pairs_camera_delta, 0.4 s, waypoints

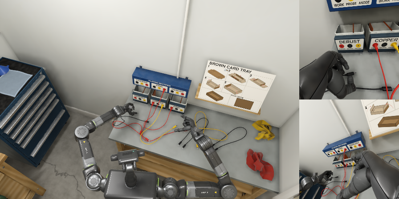R 190 153 1412, -82 -5 57, 42 -73 54, 72, tips 15 -12 123, 15 106 124, 6 44 75, -10 40 66, -21 39 60. L -127 100 1821, 51 51 69, 2 80 -60, 9, tips 17 -30 107, 18 -65 107, 6 -43 75, -10 -40 66, -21 -39 60. Base. Camera 1602, -1 -59 -81

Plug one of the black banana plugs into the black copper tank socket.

R: position x=-1 y=+0 z=-1 rotation rx=+0.1 ry=+0.0 rz=-0.1 thumb thumb_x=+0 thumb_y=+0 thumb_z=+0 index index_x=+0 index_y=+0 index_z=+0 middle middle_x=+0 middle_y=+0 middle_z=+0 ring ring_x=+0 ring_y=+0 ring_z=+0 little little_x=+0 little_y=+0 little_z=+0 | L: position x=+1 y=+13 z=+25 rotation rx=+0.3 ry=-0.2 rz=-0.2 grip=-1 thumb thumb_x=+0 thumb_y=+1 thumb_z=-1 index index_x=+0 index_y=+0 index_z=+0 middle middle_x=+0 middle_y=-1 middle_z=+0 ring ring_x=+0 ring_y=+0 ring_z=+0 little little_x=+0 little_y=+1 little_z=+0 | base forward=+0 left=+0 turn_left=+0.0
